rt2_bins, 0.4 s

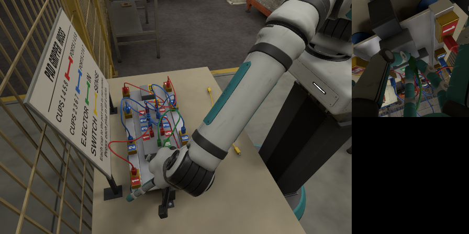R 657 203 122, 13 -55 -83, 23 -79 56, 16, tips 0 -15 147, 113 -37 129, 11 13 147, -11 12 147, -113 -37 129. Base. Camera 695 518 668, -16 -67 -73, -97 22 1

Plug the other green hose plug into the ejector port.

0 127 128 123 128 128 128 220 128 128 128 128 128 128 127 128 127 129 128 128 128 128 128 128 128 128
